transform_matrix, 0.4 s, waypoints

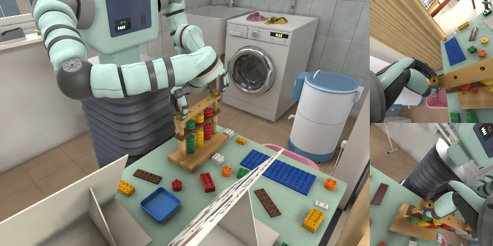R 398 -110 930, 0 0 -100, -97 25 0, 18, tips 13 22 104, 20 51 105, 5 54 105. L 397 83 931, 0 0 -100, -90 -43 0, 19, tips 11 -23 104, 20 -55 105, 5 -53 105. Base. Camera 832 -581 1320, -55 63 -55, 76 65 -3
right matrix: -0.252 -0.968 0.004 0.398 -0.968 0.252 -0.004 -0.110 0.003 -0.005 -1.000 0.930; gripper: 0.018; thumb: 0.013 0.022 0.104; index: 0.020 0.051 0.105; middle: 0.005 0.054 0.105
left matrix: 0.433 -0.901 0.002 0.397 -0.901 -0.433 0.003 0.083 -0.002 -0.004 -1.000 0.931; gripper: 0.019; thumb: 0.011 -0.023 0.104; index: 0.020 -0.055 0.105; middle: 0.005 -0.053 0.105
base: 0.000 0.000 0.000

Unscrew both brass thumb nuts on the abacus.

right matrix: -0.456 -0.890 0.001 0.398 -0.890 0.456 -0.005 -0.108 0.004 -0.003 -1.000 0.933; gripper: 0.023; thumb: 0.013 0.019 0.104; index: 0.019 0.054 0.105; middle: 0.005 0.057 0.105
left matrix: 0.221 -0.975 0.002 0.398 -0.975 -0.221 0.004 0.082 -0.004 -0.003 -1.000 0.933; gripper: 0.024; thumb: 0.011 -0.020 0.104; index: 0.020 -0.057 0.105; middle: 0.005 -0.056 0.106
